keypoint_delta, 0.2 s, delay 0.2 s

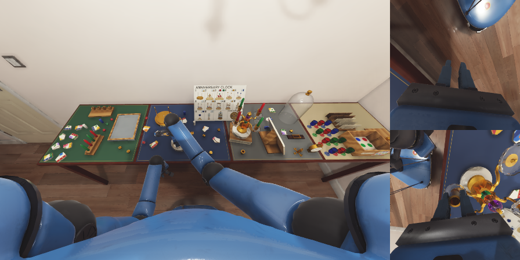R -115 720 414, 0 100 1, -40 0 92, 26. L -219 929 283, 0 100 0, -65 0 -76, 21. Base. Head -1 54. Camera 1681, 0 81 58, 100 0 0

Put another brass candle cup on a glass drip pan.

R502501500469500500529501496 L500500500 B500500500
